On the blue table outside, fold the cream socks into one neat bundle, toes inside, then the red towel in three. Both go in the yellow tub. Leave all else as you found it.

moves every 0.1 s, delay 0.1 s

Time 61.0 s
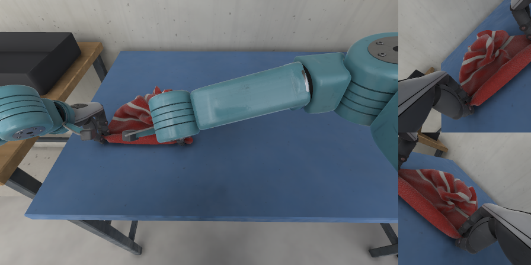C550 R489599328500600505504495600004t513532624i521550625m504550625e559536301 L435598330500600505497505400003t513469625i521451625m504450625e375555260 E500550

hold
Lt503479494
R501499501 L501500501
R503487503499499500500 L503488502499500500500
R505472507498499500500 L506472504498500500500i498510496m501506498
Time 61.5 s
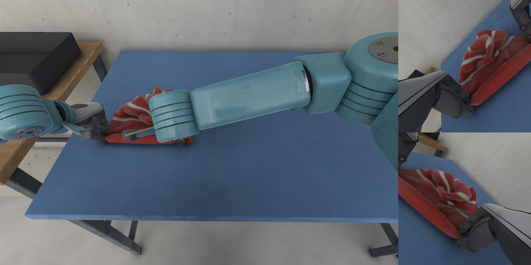C550 R489598328500600504504496600003t513532624i522549625m504551625e560535301 L436598330500600504497504400002t513468625i521452625m504450625e375554261 E500550

R507458508498498501500 L510458506498499500500m501506497
R508451508498498500500 L512451506498498500500
R509449507497498500500 L513449504497498500500
R511449503499498500500 L513448501499499500500e514479523
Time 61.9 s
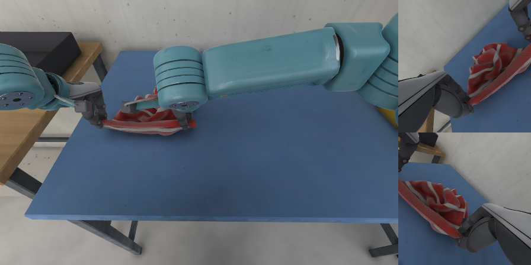C550 R492580331500600501501499600003t513532624i522549625m504551625e565524300 L440580332500600501499501400001t513467625i519452625m504450626e380549270 E500550

R513449497504499500500 L514449496504500500500e511478517
R514450492508500500500 L515450490508500500500e508480512
R514451487510500500500 L515452486511500500500e508481510
R516452484511500500500 L516452484512500500500e509479510
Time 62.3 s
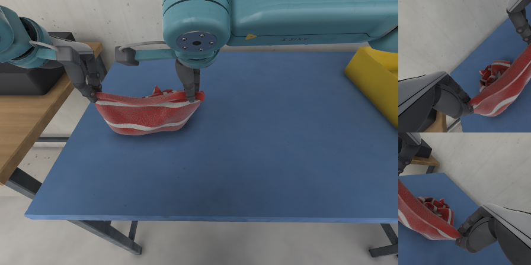C550 R497561330500600507500493600003t513533624i522549625m504551625e570516297 L445561330500600506499506400001t513467625i519451625m504450626e383542275 E500550

R517453482512500500500 L517453482511500500500e510475510
R516453482512500499500 L517453482511500500500e510464506
R516453482511500499500 L516453483511500500500e506456499
R516453482511500500500e515469477 L516453482511500500500e506451495
